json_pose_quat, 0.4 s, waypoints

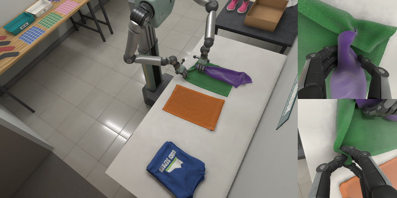R 361 -107 841, 38 24 -90, 92 0 39, 0, tips 0 -9 143, 23 -6 144, 0 9 149, -23 -7 141. L 458 49 830, 0 1 -100, -2 100 1, 47, tips 0 36 145, 23 -30 147, 0 -29 147, -23 -29 147. Base. Camera 885 -1110 2266, -40 37 -84, 82 56 -14
{"right": {"position": [0.361, -0.107, 0.841], "rotation": [0.054, 0.672, 0.704, 0.222], "gripper": 0.000, "thumb": [0.000, -0.009, 0.143], "index": [0.023, -0.006, 0.144], "middle": [0.000, 0.009, 0.149], "ring": [-0.023, -0.007, 0.141]}, "left": {"position": [0.458, 0.049, 0.830], "rotation": [0.002, 0.008, -1.000, -0.004], "gripper": 0.047, "thumb": [0.000, 0.036, 0.145], "index": [0.023, -0.030, 0.147], "middle": [0.000, -0.029, 0.147], "ring": [-0.023, -0.029, 0.147]}, "base": [0.000, 0.000, 0.000]}

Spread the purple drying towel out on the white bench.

{"right": {"position": [0.360, -0.107, 0.841], "thumb": [0.000, 0.009, 0.132], "index": [0.023, -0.012, 0.140], "middle": [0.000, -0.009, 0.140], "ring": [-0.023, -0.008, 0.141]}, "left": {"gripper": 0.033, "thumb": [0.000, 0.028, 0.145], "index": [0.023, -0.021, 0.147], "middle": [0.000, -0.021, 0.147], "ring": [-0.023, -0.021, 0.147]}}
